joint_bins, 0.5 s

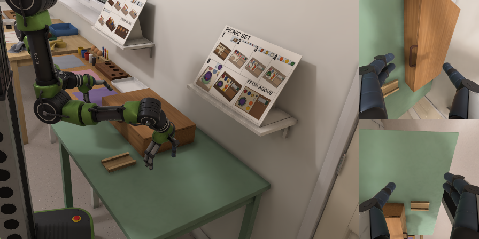R joints 26 -1 104 31 -78 128, 484 -351 232, 0 0 -100, -90 -45 0, 99, tips 0 -59 146, 12 58 147, -12 57 147. L joints -64 -42 113 -84 -81 -72, 308 209 218, 62 22 -75, 71 25 66, 99, tips 0 59 145, 12 -58 147, -12 -58 147. Torso joints 808. Base. Camera 193 -1399 1027, 27 83 -49, 96 -26 9

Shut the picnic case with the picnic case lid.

128 128 128 128 128 128 202 128 128 128 128 128 128 128 128 128 137 119 147 137 138 115 202 128 128 128 128 128 128 128 128 128 128 128 128 128
